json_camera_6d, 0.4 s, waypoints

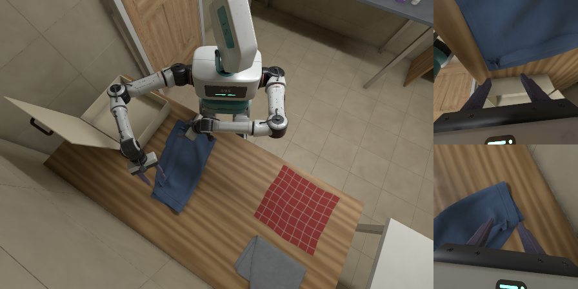R -310 177 995, 18 64 75, -90 41 -14, 69. L -188 -88 1087, -56 -2 83, -46 84 -29, 83. Base. Camera 1119, -1 -33 -94
{"right": {"position": [-0.310, 0.177, 0.995], "rotation": [0.396, 0.647, -0.652, -0.900, 0.413, -0.137], "gripper": 0.069}, "left": {"position": [-0.188, -0.088, 1.087], "rotation": [0.692, 0.542, 0.477, -0.458, 0.840, -0.290], "gripper": 0.083}, "base": [0.000, 0.000, 0.000]}

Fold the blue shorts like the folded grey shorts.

{"right": {"position": [-0.307, 0.167, 1.001], "rotation": [0.564, 0.616, -0.550, -0.805, 0.557, -0.203], "gripper": 0.077}, "left": {"position": [-0.165, -0.014, 1.072], "rotation": [0.713, 0.496, 0.495, -0.396, 0.868, -0.299], "gripper": 0.102}, "base": [0.000, 0.000, 0.000]}
